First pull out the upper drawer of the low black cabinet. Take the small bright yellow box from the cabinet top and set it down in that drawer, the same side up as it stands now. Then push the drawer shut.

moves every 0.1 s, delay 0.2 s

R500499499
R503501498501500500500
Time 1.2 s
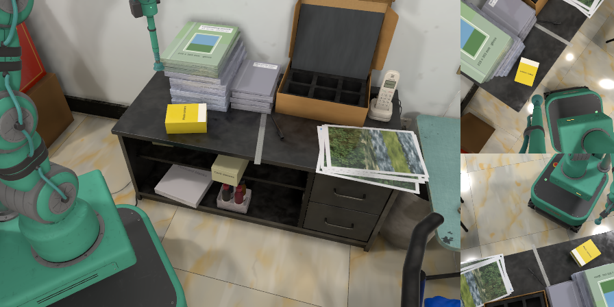C544 R452638481500600500549500413040e413550394

R507503497502501500500
R514507494503503499500
R521511490505504498500
R530517486508506498500
R537521483510507498500
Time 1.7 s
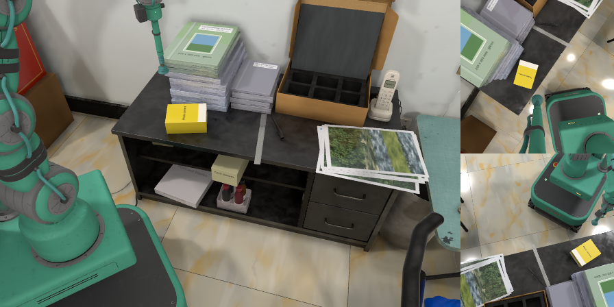C544 R457640479501600503546503411040e413550392

R542524480511508498500
R543525480511508498500
R543525480512508498500
R543525480512508498500
R543525480513508498500
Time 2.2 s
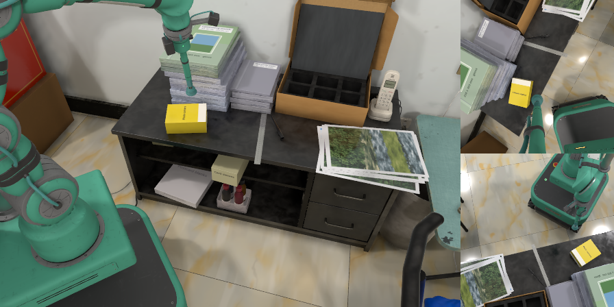C544 R480654468506597524533521408040e412550383

R542526480513508498500
R542526480514508498500
R542526480515508499500
R541525480515508499500
R539524481515507499500
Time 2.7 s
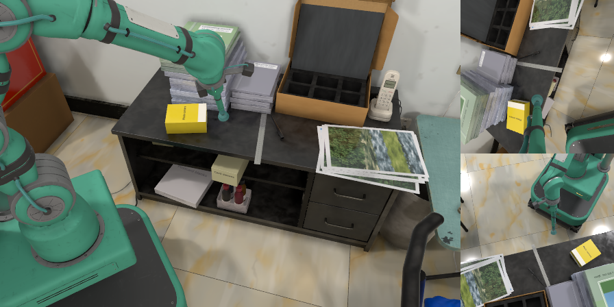C544 R503669457512587547520545413040e420554383

R539524481515507499500
R540525480516507500500
R541527480518506500500
R541528480519506499500
R539527481518506499500
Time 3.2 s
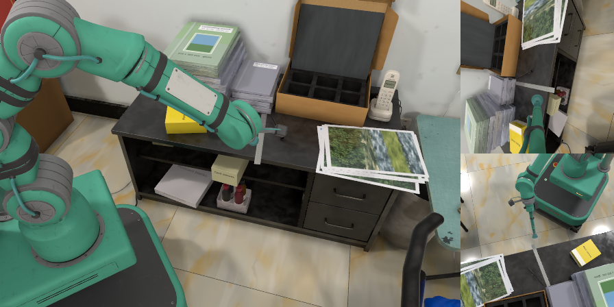C544 R525683446518570569509569428040e440567380

R535525483516505500500
R533524484515504500500
R529522486513503500500
R526520487512503500500
R525519488512503500500
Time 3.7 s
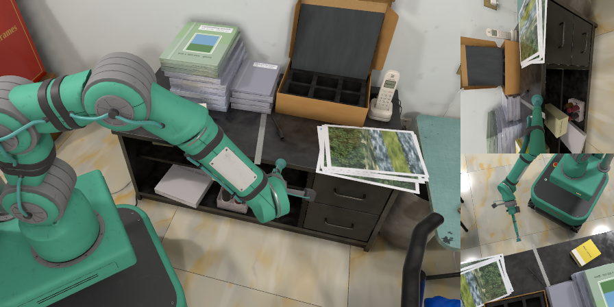C544 R544697437523547585504587451040e464588373

R524518489512502500500
R523517489511502500500
R522516489510502500500
R521516490510502500500
R521516490510502500500
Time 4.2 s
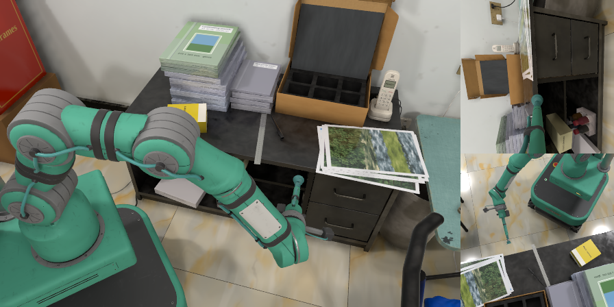C544 R556707431525530592502595469040e476606367

R520517490510502500500
R520515491510502500500
R519515491509501500500
R518513491508501500500
R516513492508501501500
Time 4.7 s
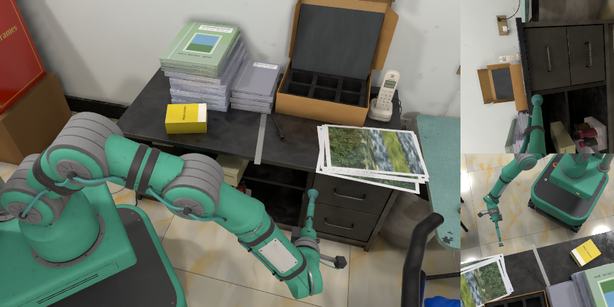C544 R568717425526511596501599488040e488634361

R514511493507501500500
R511508495506501500500
R507504497504502500500
Re482524502
R501499499
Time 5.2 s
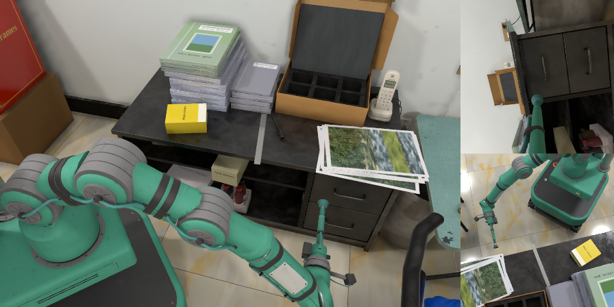C544 R575722422526501596500600499040e491650359

R500499499500500500500
R499499500
hold
hold
hold
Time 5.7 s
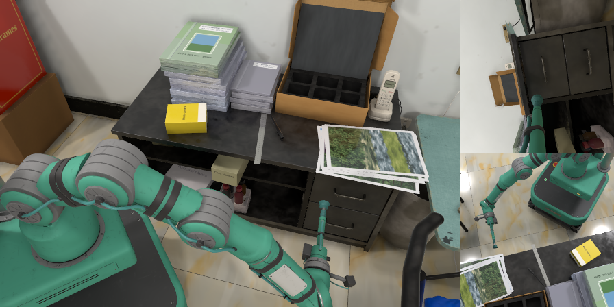C544 R575723421527500596500600500040e491651359

R500498500
Re481516504
R499498500
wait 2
R501499504
R502499509
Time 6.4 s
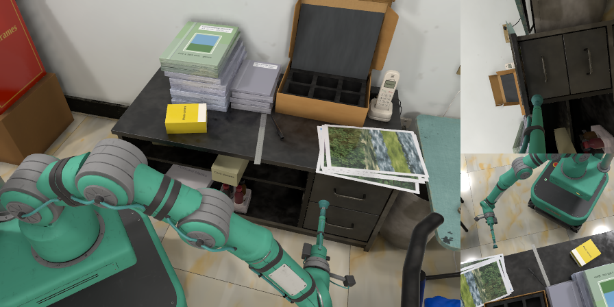C544 R575722422527500596500600500040e491651359

R504499516
R506499523
R507499531
R508499535500500500460
R507500533
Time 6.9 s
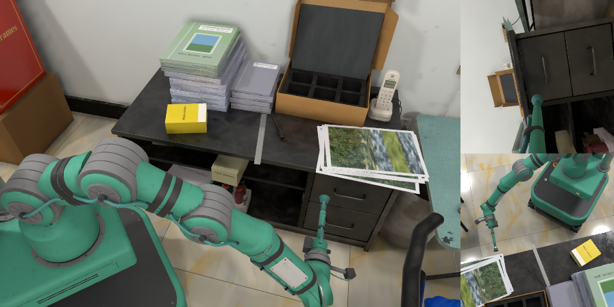C544 R577723430527500596500600500040e492652365

R506500528
R505499521
R504499515
R503499511
R502498508
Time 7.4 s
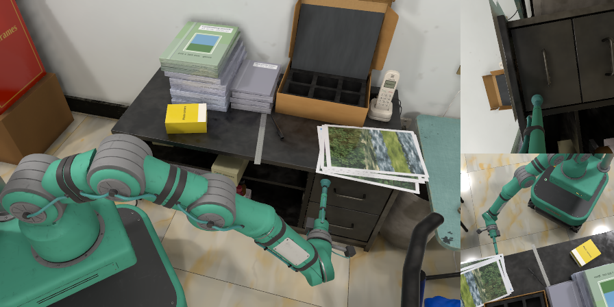C544 R581723444527500596500600500000e493654372

R501498505
hold
R501498504
R501498503
R500498500
R499498495
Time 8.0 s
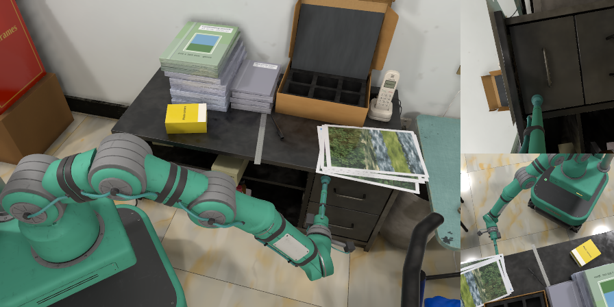C544 R582723447527500596500600500000e493654374

R497498488
R494498480
R491498469
R489498460
R487498453
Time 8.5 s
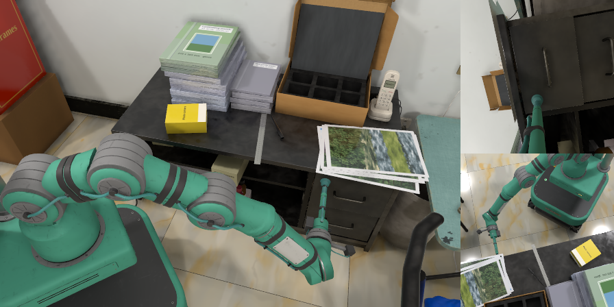C544 R580723440527500596500600500000e493653370

R486498449
R485498446
R485498446
R485498446
R485498447
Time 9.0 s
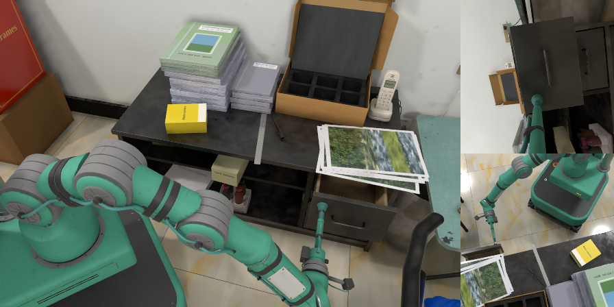C544 R572723414527500596500600500000e490650354

R486498447
R486498449
R488498456
R490498465
R493498476
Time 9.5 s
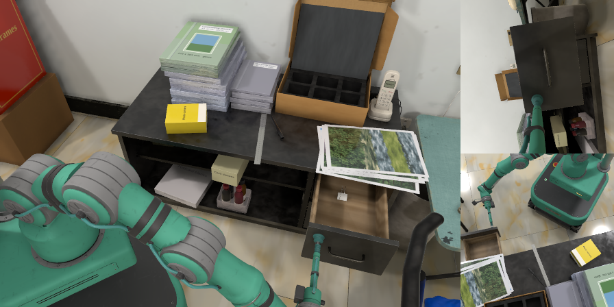C544 R565723387527500596500600500000e485651339

R496498485500500500530
R498498493
hold
hold
hold
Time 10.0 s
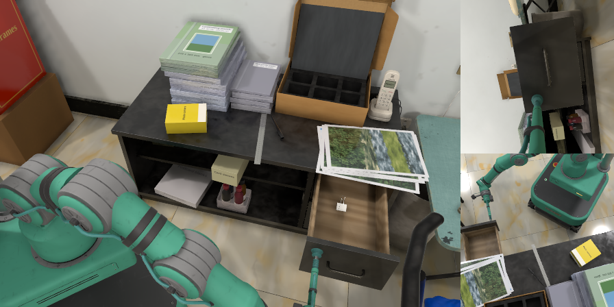C544 R563723380527500596500600500040e483652335

R500500500
hold
hold
hold
R498496496499501501500
R496493492497501501500
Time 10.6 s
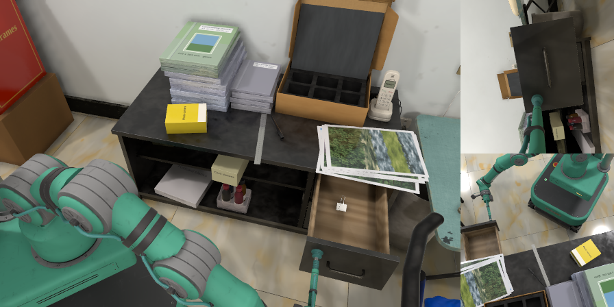C544 R563723380527500596500600500040e483652335

R494486488493500501500
R492480488489499502500
R493475492487499503500
R495475499486499504500
R498473505485499504500
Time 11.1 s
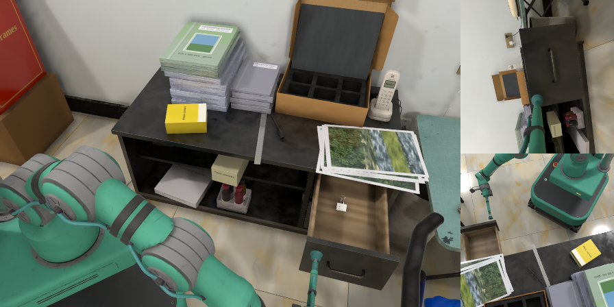C544 R560715375528515595497599486040e480634333

R499471512483499504500
R500471520481499504500
R500472529481499504500
R501474535481498505500
R501477539481498505500
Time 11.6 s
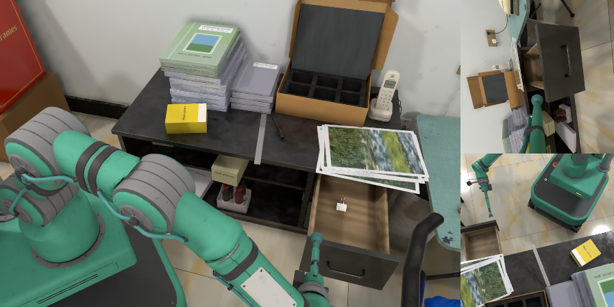C544 R559701383525545585490589456040e472603346

R502479542481499505500
R502480545481499504500
R502482543483499504500
R501485538485499504500
R501489530489499503500
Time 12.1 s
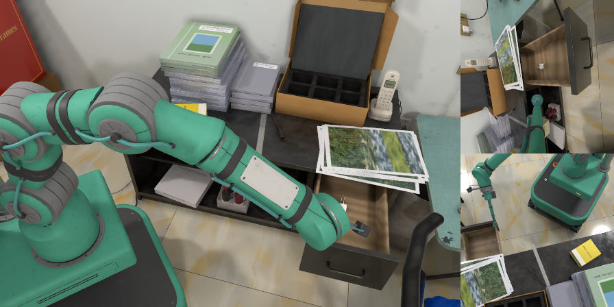C544 R560690406519574565484568428040e464583366

R501492520493500502500
R500496511496500501500
hold
hold
hold
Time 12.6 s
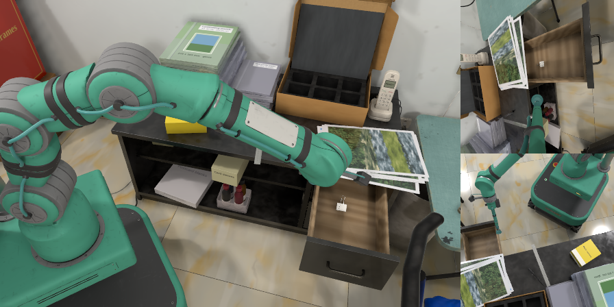C544 R561686416516582555482557420040e463579374

hold
hold
R496499504499500501500
R491498509497500501500
R484497516493500501500
R477496522490499502500
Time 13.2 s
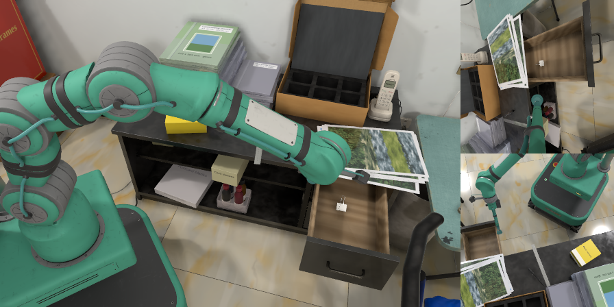C544 R559686418515583554482556419040e462579375

R470496530489499503500
R464496535487499503500
R461495537487498503500
R460495537488498504500
R459496537489499504500
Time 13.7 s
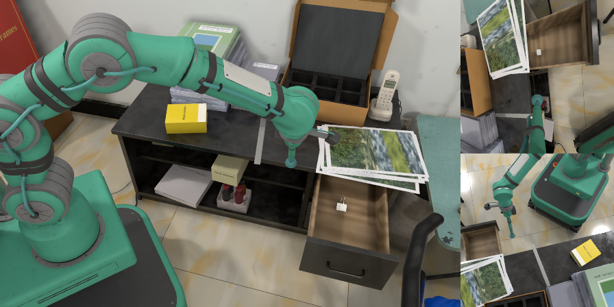C544 R544685432511592537481538410040e453572384

R459496537490499503500
R459496537491499503500
R460495537492499503500
R459496536492498503500
R458497535493498503500
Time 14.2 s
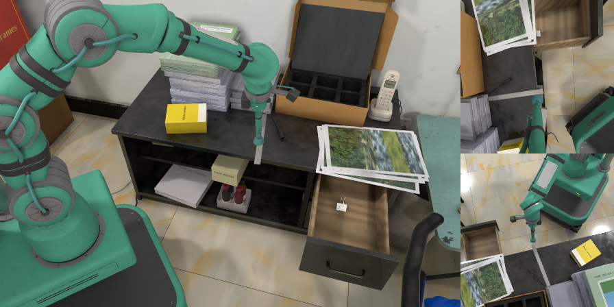C544 R520683455505599516482517403040e442567397

R458496535494499502500
R458496536495499502500
R458496535496498502500
R457497534497498502500
R457496534498499502500
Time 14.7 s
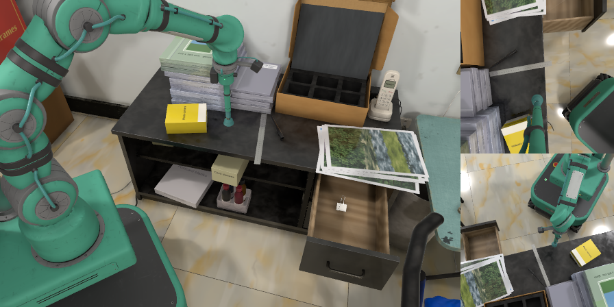C544 R498681474502600504484505401040e435566407

R458497535498499501500
R458497534498499501500
R459498532499499501500
R464496527500498501500
R471497522
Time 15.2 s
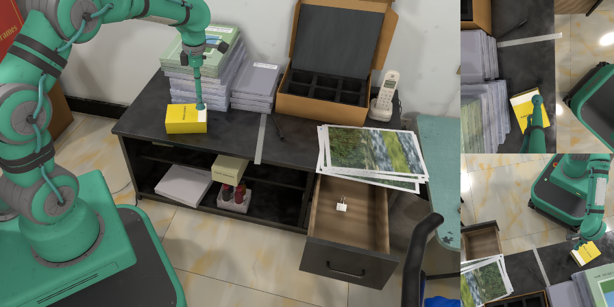C544 R475680493501600499486500401040e429567417

R480498515
R488498509
R494499504
hold
hold
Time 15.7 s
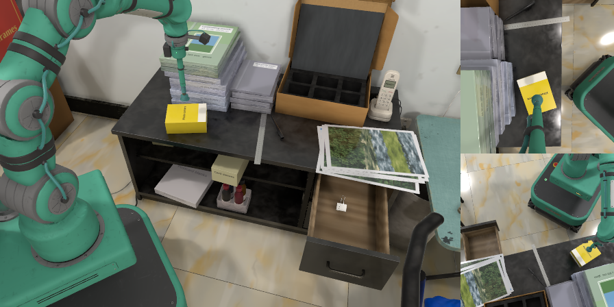C544 R465679501501600500488500401040e426568420

hold
hold
hold
R501499499
hold
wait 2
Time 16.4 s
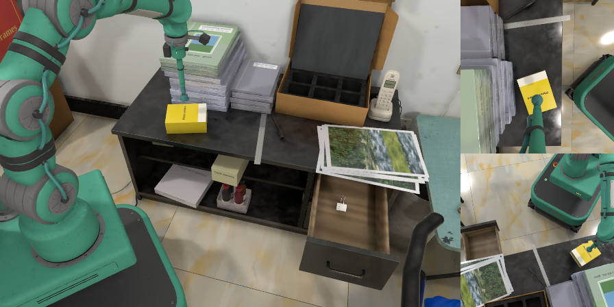C544 R465680501500600500488500401040e426568420

R500504499
R500510499500500500460
R500520499
R501526499
R500526499
R500520500
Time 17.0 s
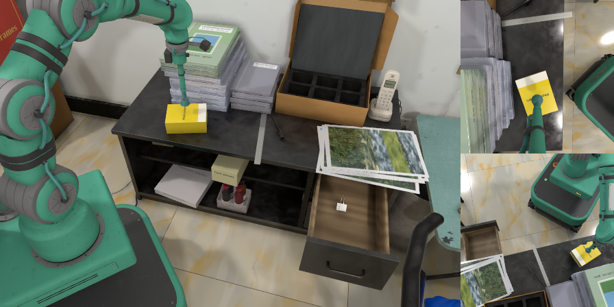C544 R465688500500600499488499401000e427571422

R500514500
R500510499
R500505499
R500503499
R500500499
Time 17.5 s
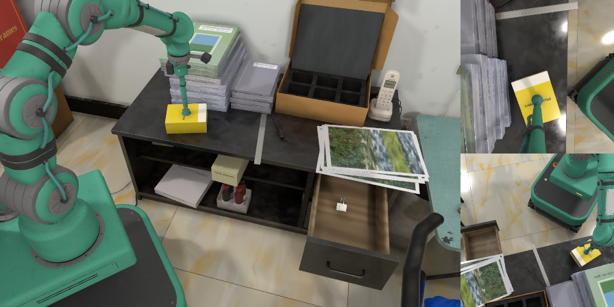C544 R465695501500600500488500401000e428573424

R500496499
R500488500
R501480501
R501476500
R501475500
